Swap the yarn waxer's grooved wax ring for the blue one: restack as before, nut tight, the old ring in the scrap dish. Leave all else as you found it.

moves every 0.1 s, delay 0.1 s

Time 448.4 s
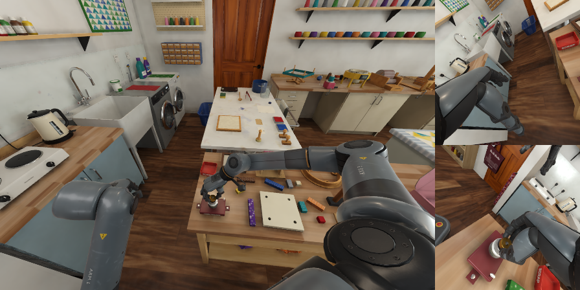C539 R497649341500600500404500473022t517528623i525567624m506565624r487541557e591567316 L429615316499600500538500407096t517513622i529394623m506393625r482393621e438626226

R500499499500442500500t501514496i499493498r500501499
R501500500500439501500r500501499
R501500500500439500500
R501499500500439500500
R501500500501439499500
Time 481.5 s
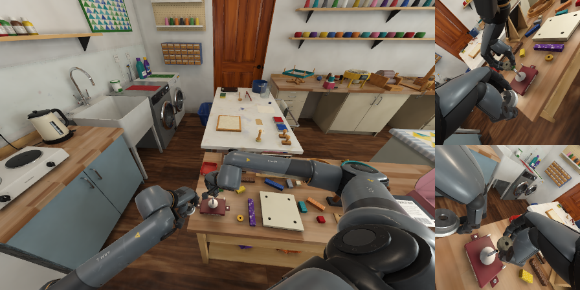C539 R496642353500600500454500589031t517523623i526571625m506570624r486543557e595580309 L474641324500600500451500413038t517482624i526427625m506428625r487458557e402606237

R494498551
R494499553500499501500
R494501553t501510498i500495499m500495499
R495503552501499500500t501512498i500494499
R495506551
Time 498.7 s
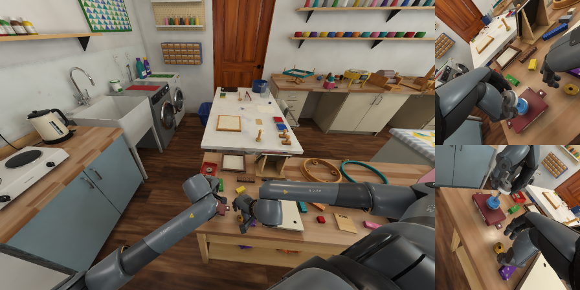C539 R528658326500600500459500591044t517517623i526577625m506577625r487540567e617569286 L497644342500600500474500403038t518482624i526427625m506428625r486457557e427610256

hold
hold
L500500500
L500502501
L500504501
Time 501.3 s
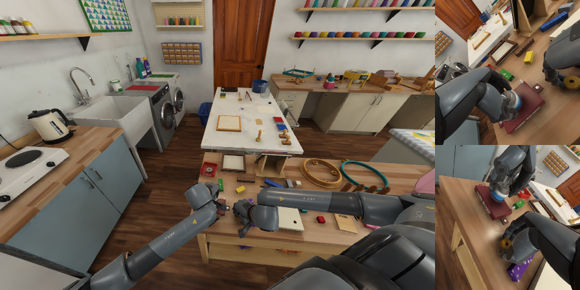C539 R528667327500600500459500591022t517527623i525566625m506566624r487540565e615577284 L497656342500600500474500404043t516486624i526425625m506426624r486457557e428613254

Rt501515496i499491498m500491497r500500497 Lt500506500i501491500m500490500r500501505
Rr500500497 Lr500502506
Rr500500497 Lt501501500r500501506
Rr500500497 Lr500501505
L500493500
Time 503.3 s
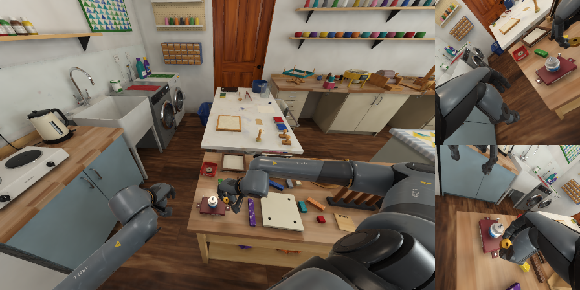C539 R508642336500600500430500571021t517527623i525565625m506565624r487542557e609570299 L449632322500600500495500400058t517490624i527416625m506416624r487460566e399607224

R468500515500490501500 L460501484500495500500
R477500510500490501500 L472501488500495500500
R487499506501494500500 L485500493
R496499503
hold
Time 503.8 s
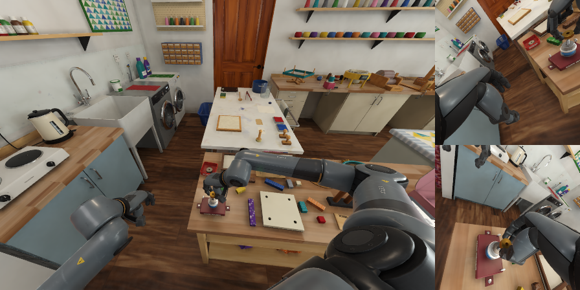C539 R497642341500600500421500562021t517527623i525565625m506565624r487542557e601576305 L436632317501600500502500400058t517490624i527416625m506416624r487460566e395604213

R501500499500500501500
R500500499
hold
hold
R499501500
R498503500500500499500
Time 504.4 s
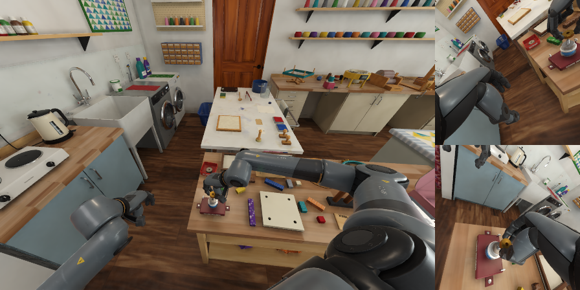C539 R497642341500600500421500561021t517527623i525565625m506565624r487542557e601576305 L436632317500600500502500400058t517490624i527416625m506416624r487460566e395604213

R499505500
R499505500
R500505499
R500505499
R500505500
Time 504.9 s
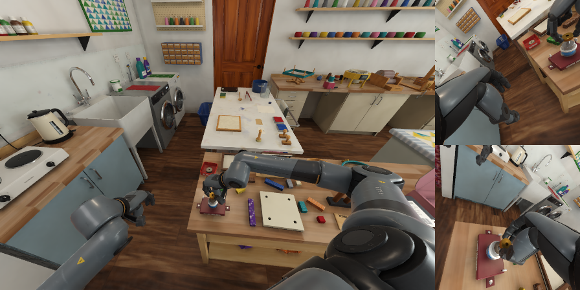C539 R497645341500600500421500561021t517527623i525565625m506565624r487542557e600578305 L436632317500600500502500400058t517490624i527416625m506416624r487460566e395604213

R500505500
R500505500
R500505500
R500504500
Rt501515496m500493498r500501499
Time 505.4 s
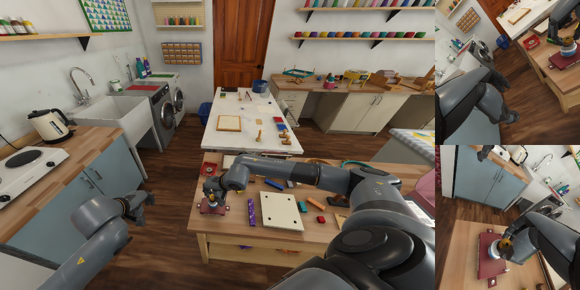C539 R497647341500600500421500561021t517527623i525565625m506564624r487542557e600579305 L436632317500600500502500400058t517490624i527416625m506416624r487460566e395604214

hold
L499500500
hold
R500502500499515500500e498516493
R500502500499536499500
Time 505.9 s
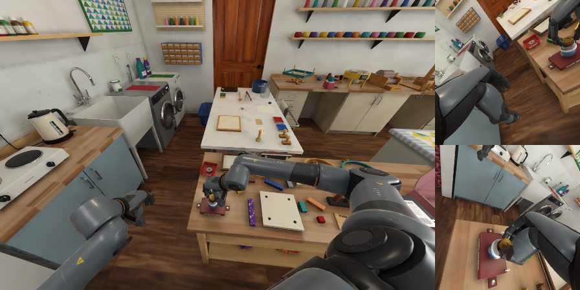C539 R496648341500600500426500567021t516527623i525564625m506565625r486543556e600582304 L436632317500600500502500400058t517490624i527416625m506416624r487460566e395604213

R500502500500551499500e480541492
R501502501501559499500
R501502501501562499500e457526515
R500503501500562499500e450502533
R501503501500561498500e446489539
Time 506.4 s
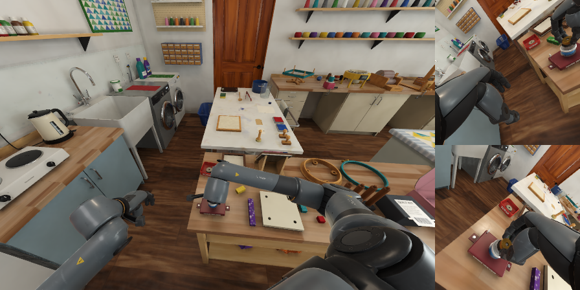C539 R496648342499600499520501598021t516527623i525564625m506565625r486543556e582595309 L436632317500600500502500400058t517490624i527416625m506416624r487460566e395604214

R502502501500562498500e445486534 L501500501
R501502500500561498500e447473534
R501502500500560498500e451462532
R502502500500559498500e459466523
R501501500499560499500e470481512 L499500500
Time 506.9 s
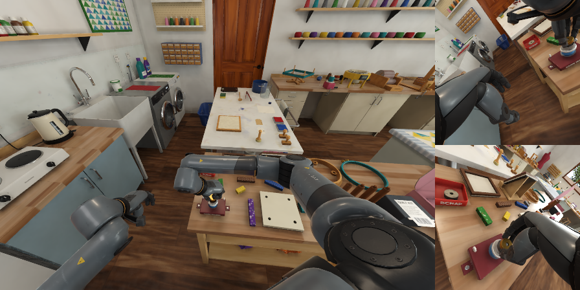C539 R497648342500600501599500516021t516527623i525564625m506565625r486543556e557581325 L436632317500600500502500400058t517490624i527416625m506416624r487460566e395604214

R501501500499561499500e480489506
R501502500499562499500e488487505
R501502500500562500500e496483506 L501500500
R500501500500562500500e508491503
R500501500500562500500
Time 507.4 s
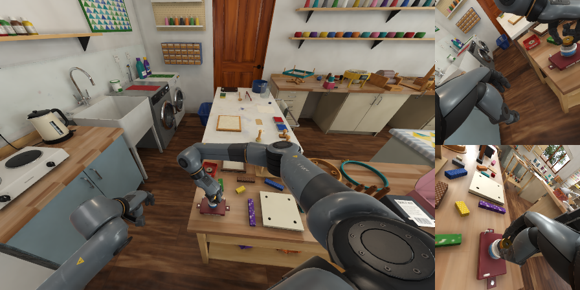C539 R498648342500600501566500425021t516527623i525564625m506565625r486543556e553574328 L436632317500600500502500400058t517490624i527416625m506416624r487460566e395604214

R500501500500561500500t503515496
R500501500500562500500
R500501500500562500500
R500501500500562500500e549512481
R499501500500562500500
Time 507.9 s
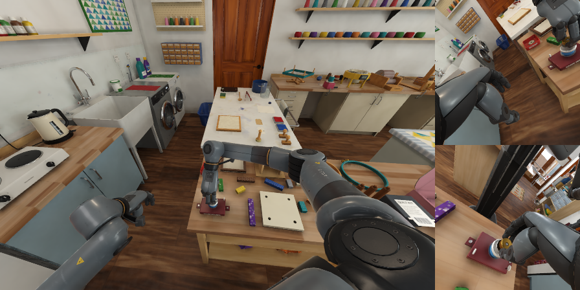C539 R497648342501600501461501408021t517527623i525565625m506565625r486543556e574580322 L436632317500600500502500400058t517490624i527416625m506416624r487460566e395604213

R499501500500562500500
R499501500500562500500
R499501500500558501500t501509498i500495498m500496498
R499501500500549501500t500502500i500499500m500499500
R499501501500542500500t500499500i500501500m500501500
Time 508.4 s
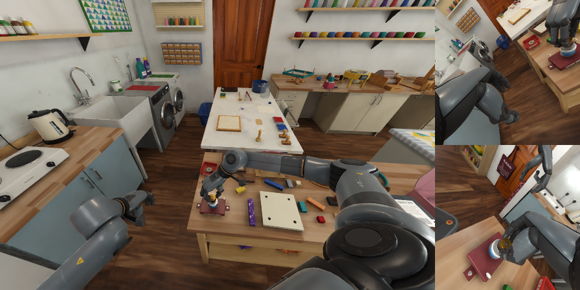C539 R497648341501600500401501488022t517526623i525565625m506565625r486543556e595576311 L436632317500600500502500400058t517490624i527416625m506416624r487460566e395604214

R499501501500535500500t500499500i500502500m500502500
R500501500501521501500t500499500i500502500m500502500
R500500500t501498500i500503500m500503500
Rt501493500i501509500m500508500r500499503
Rt501490500i501509500m500509500r500499505
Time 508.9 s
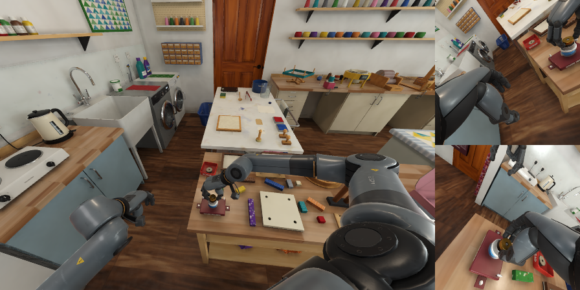C539 R497648341500600500402500521032t517522624i526570625m506570625r486543557e598571310 L436632317500600500502500400058t517490624i527416625m506416624r487460566e395604213

R500499500499499500500t500494500r500499505
R501500500499488500500t499499500r500499506
R501500500500473500500r500499505
R500500500500464500500r500499504
R500500500500456500500
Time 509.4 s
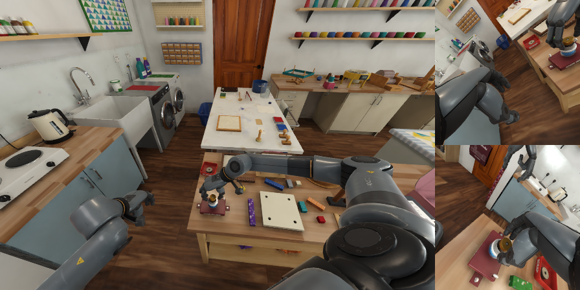C539 R497648341501600500401501488043t517517624i526577625m506576625r487541565e595575311 L436632317500600500502500400058t517490624i527416625m506416624r487460566e395604213

R500500500500447501500r500500501
R499500501500441501500r500500501
R500500501500439501500
R500500501500439500500
R500500501500439500500
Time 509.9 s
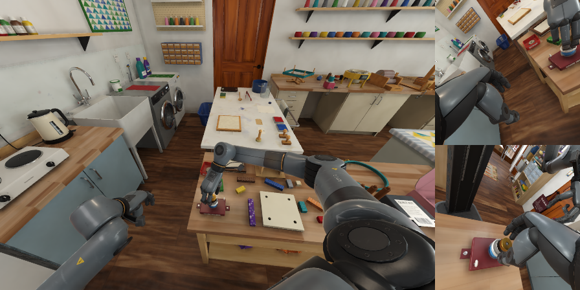C539 R497648341499600500461499408043t517517624i526577625m506576625r487540567e574581321 L436632316500600500502500400058t517490624i527416625m506416624r487460566e395604213

R500500501501439499500
R500500501501439499500
R500499501501439499500
R500499501501439500500e470479509
R500500501501439500500e475472509
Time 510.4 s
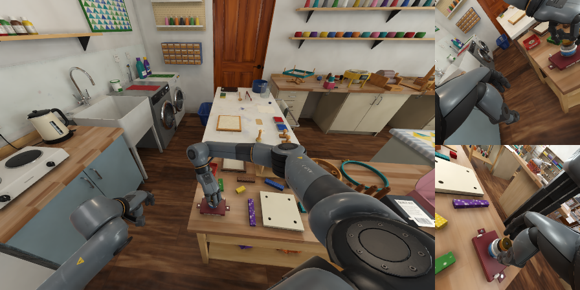C539 R497648342499600499566500425043t517517624i526577625m506576625r487540567e553574328 L436632317500600500502500400058t517490624i527416625m506416624r487460566e395604213

R501500501501439500500e482468508 L501500500
R500500501501439500500
R500500500501439500500
R500500500500440500500
R500499500500440500500
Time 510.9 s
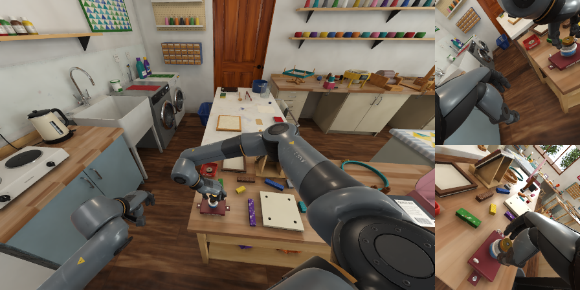C539 R497648342500600500596500528043t517517624i526577625m506576625r487540567e549559331 L436632317500600500502500400058t517490624i527416625m506416624r487460566e395604214

R499499500500440500500
R498499499500440501500e518471500
R499499499500440501500
R500499499500440500500
R500499499500440500500
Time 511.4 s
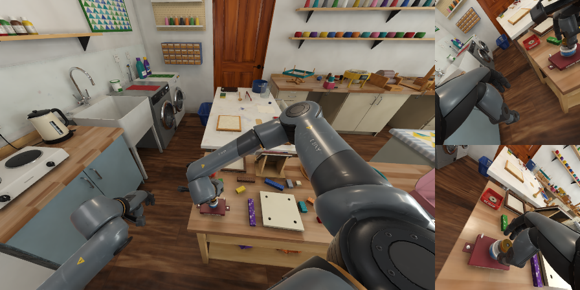C539 R497648342501600500505500600043t517517624i526577625m506576625r487540567e560544330 L436632317501600500502500400058t517490624i527416625m506416624r487460566e395604214

R500499499499440500500t500501500i500499500m500499500 L500500500
R500500499499440501500t500506500i499493500m500493500
R500500500500440501500t500512500i499488500m500488500
R501499501500456501500t500509500i499491500m500492500
R500498502500480501500t501505499i500497499m500498499r500500499
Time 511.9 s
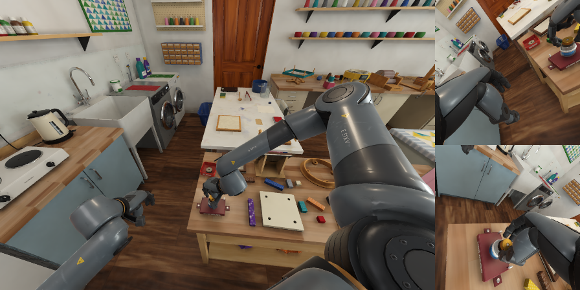C539 R497648341501600500423500564025t517525624i525567625m506567625r487540567e573533325 L436632317500600500502500400058t517490624i527416625m506416624r487460566e395604213

R499499502t501509498i500497499m500497498r500500497
Rt501515496i500494498m500494497
Rr500500497
R499500502500516500500t501516496i500494498m500493498r500500497
R499500503500540500500r500500497e500521505
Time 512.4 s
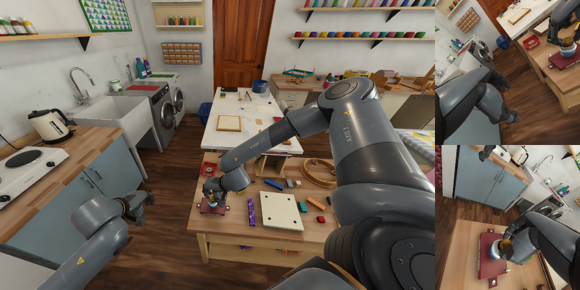C539 R497648341500600500426500567022t517527623i525564624m506566624r487540563e574534325 L436632317500600500502500400058t517490624i527416625m506416624r487460566e395604214

R499500503500557500500r500500497
R500500503500562500500r500500497
R500500502500561499500
R501501502500561499500r500501498e462525510
R502501502500561499500
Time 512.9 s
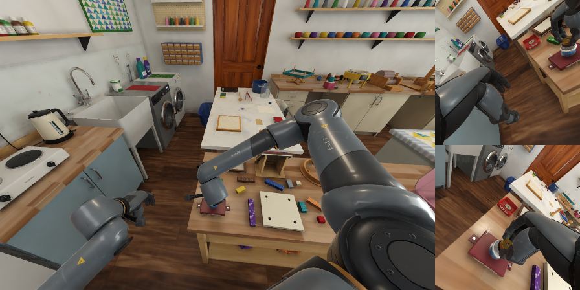C539 R497648342499600499524501597022t517527623i525564624m506566624r487541559e562548330 L436633317500600500502500400058t517490624i527416625m506416624r487460566e395604213

R502500501500561499500
R502501500500561499500r500501499
R502501500500561499500
R502500500500561499500
R502501499499560499500e490520497
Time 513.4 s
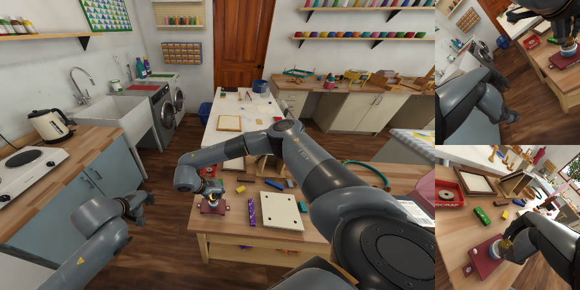C539 R497648342500600500600500508022t517527623i525564624m506566624r487542557e550562330 L436632317500600500502500400058t517490624i527416625m506416624r487460566e395604213

R502501499500560499500e493513498
R501500499500560500500
R500500499500560500500
R500500499500560500500
R500500498501560500500
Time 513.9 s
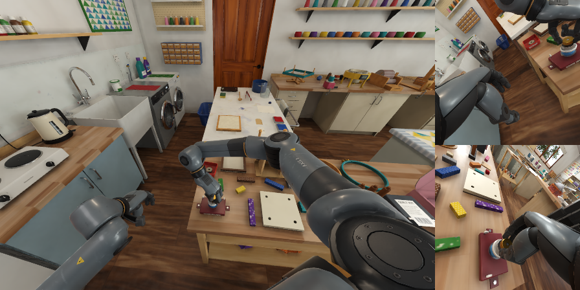C539 R498648342500600500560499420022t517527623i525565624m506566624r487542557e552570329 L436632317500600500502500400058t517490624i527416625m506416624r487460566e395604213

R499500498501560500500
R499500499500561500500
R499500499500561500500e548511485
R499500499500560500500
R498500500500560500500
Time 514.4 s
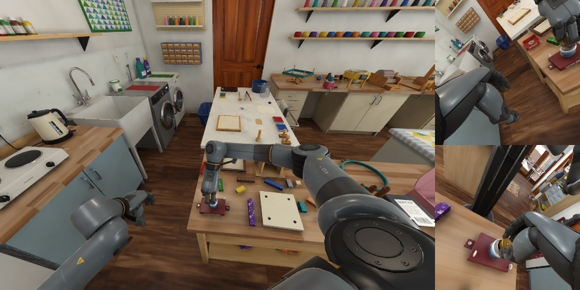C539 R497648341500600500454500411022t517527623i525565624m506566624r487542557e575576322 L436632317500600500502500400058t517490624i527416625m506416624r487460566e395604213

R498500500500561499500
R498500500500561499500t501514496r500501499
R498500501501553500500t500507499i500497500m500496499 L499500500
R498500501501542501500t500499500i500501500m500500501r500499500e520477492
R498500502500535501500i500501500m500501500r500499501e508470501
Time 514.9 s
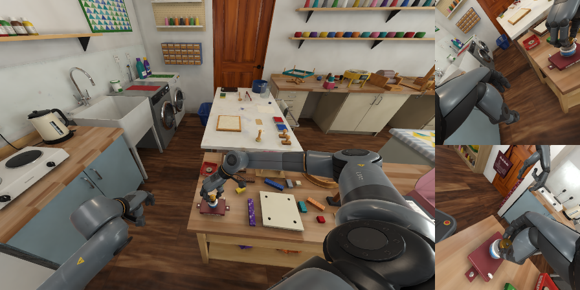C539 R497648341501600500400501490023t517526624i525565624m506566624r486543556e594568314 L436632317500600500502500400058t517490624i527416625m506416624r487460566e395604214

R498500502500531500500t500499500i500502500m500502500
R499500501500521500500t500499500i500502500m500503500e498478505
Rt500498500i500503500m500504500
R501500499500502500500t500493499i501508500m500508500r500499504
Rt500492499r500499505
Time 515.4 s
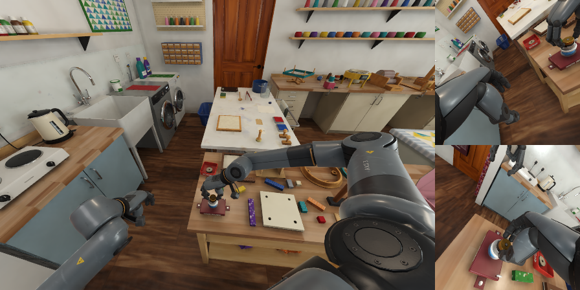C539 R497648341500600500402500521036t517520623i526572624m506573625r487541559e595559315 L436632317500600500502500400058t517490624i527416625m506416624r487460566e395604213

Rt500495500i501506501r500499505
R500500500500499500500r500499505
R500500500499489500500r500499504
R500500500499476500500t500501500r500500503
R500500500500469501500
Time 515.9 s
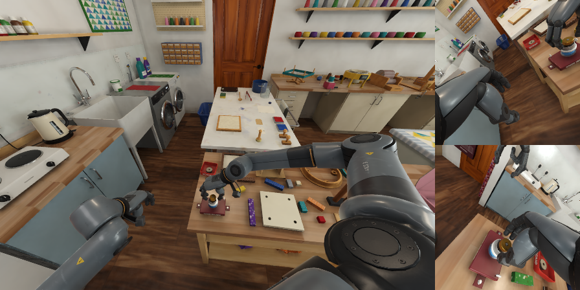C539 R497648341501600500400501505043t517516624i526576625m506576625r487540566e595562315 L436632317500600500502500400058t517490624i527416625m506416624r487460566e395604214

R500500500500465501500
R500501501500455500500
R500500501500444500500
R499500501500440501500
R499500501500439501500
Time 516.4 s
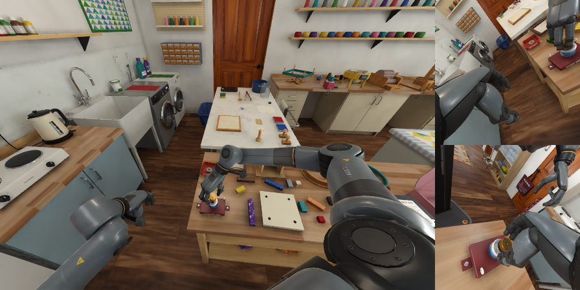C539 R497648341500600500433499426043t517517623i526576625m506576625r487540566e581572321 L436632317500600500502500400058t517490624i527416625m506416624r487460566e395604213

R500500500500439500500
R501500501501439500500
R501500501501439500500
R500500501501439499500
R500500501502439499500
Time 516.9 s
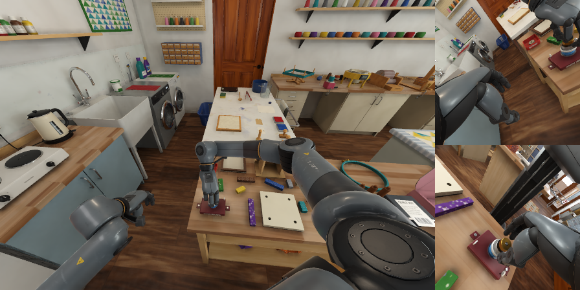C539 R497648342499600499547499412043t517517623i526576625m506576625r487540566e556571328 L436632317500600500502500400058t517490624i527416625m506416624r487460566e395604213

R500500502502439500500
R500500502501439500500
R501500501501439500500
R501500501502438500500
R500500501502439500500
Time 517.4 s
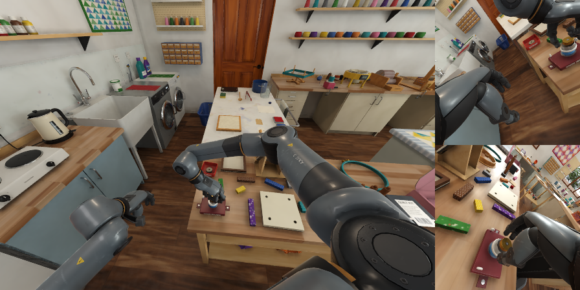C539 R497648342499600499600501494043t517517623i526576625m506576625r487540566e548561331 L436632317500600500502500400058t517490624i527416625m506416624r487460566e395604213

R499499500501440500500
R499499500500440500500
R499500500500439500500
R499500499500439500500
R500499499500440501500
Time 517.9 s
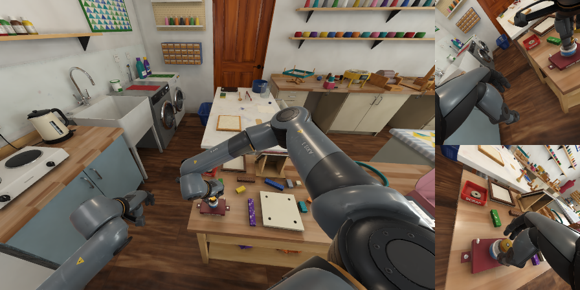C539 R497648342500600500548500588043t517517623i526576625m506576625r487540566e554548331 L436632317501600500502500400058t517490624i527416625m506416624r487460566e395604213

R500499499500440501500e532471493
R500500499500440501500e537477490 Le499498501
R500500499500440500500t500503500i500495499m500497500
R500499500500440500500t500509500i499490499m500491500
R501499500499446501500t500512500i499488500m500488500
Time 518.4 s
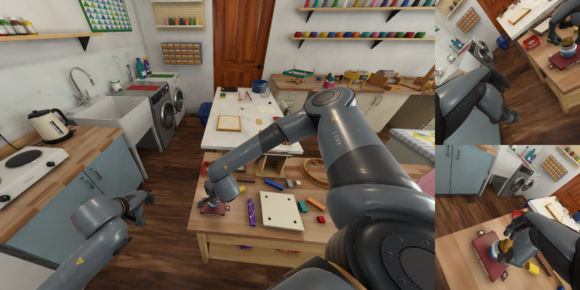C539 R496648341501600500441500581036t517520624i526572624m506573625r487540566e571535326 L436632317500600500502500400058t517490624i527416625m506416624r487460566e394604214

R501499501499468501500t500501500i500500501m500499500
R500499502500489501500t500505499i500498500m500498499r500500499
Rt501510497i500496498m500496498r500500497
Rt501517496i499490497m500491497
R500499502500502500500m500493498r500500497
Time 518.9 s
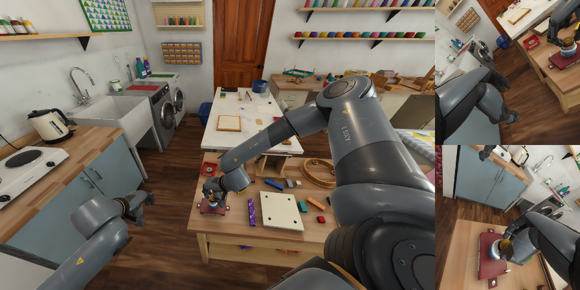C539 R497648341500600500420500560022t517527623i525565624m506566624r487541564e572532325 L436632317500600500502500400058t517490624i527416625m506416624r487460566e395604214

R499500502500519500500i500494499r500500497
R499500502500542500500
R500500502500557500500t502515496r500500497e487526510
R500500502500562499500
R500501502500562499500r500501497
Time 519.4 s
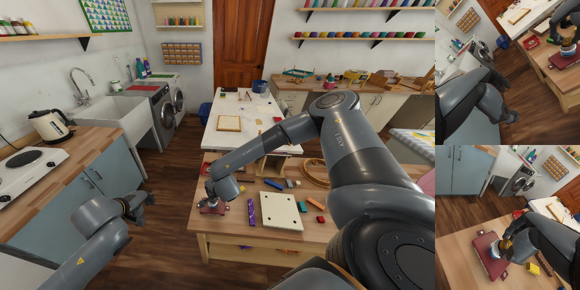C539 R497649342500600499494501600022t516527623i525564624m506566624r487541560e568542329 L436633317500600500502500400058t517490624i527416625m506416624r487460566e395604214

R500501502501561499500
R501500501501561499500
R502501501500561499500r500501498
R502501501499561499500
R502501501500560499500
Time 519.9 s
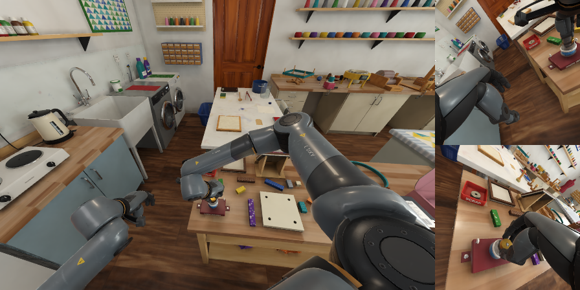C539 R497649342500600500581500558022t516527623i525564624m506566624r487542557e552558331 L436633317500600500502500400058t517490624i527416625m506416624r487460566e395604213

R501501500500560499500
R502501500500560500500e492521497
R502501500500560500500e496512498
R501500499500560500500
R501500499500560500500
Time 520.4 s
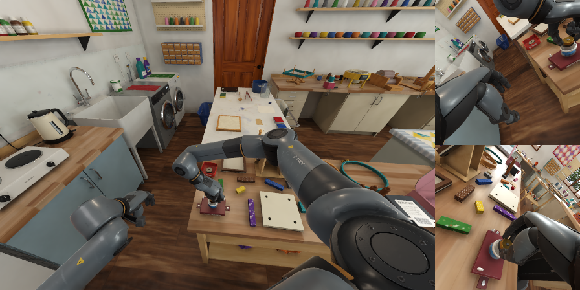C539 R498648342500600500582500442022t517527623i525565624m506566624r486542556e549567329 L436633316500600500502500400058t517490624i527416625m506416624r487460566e395604213

R500500499500560500500
R500500499500560500500
R500500499500561500500
R499500499500561499500
R499500499500560499500
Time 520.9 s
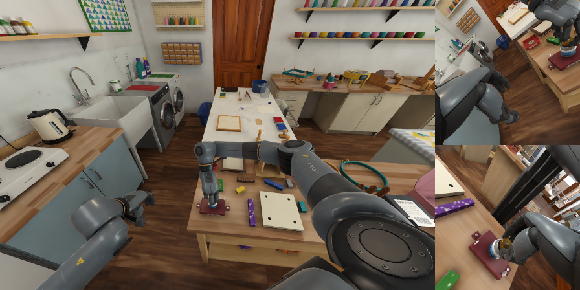C539 R497649342501600500483500401022t517527623i525565624m506566624r486542556e565575326 L436633317500600500502500400058t517490624i527416625m506416624r487460566e394604213

R499500499501560500500
R499500499501560500500
R499500500500560500500
R498500501500560500500t502512497
R498500501501553500500t501505499i500497499m500497499
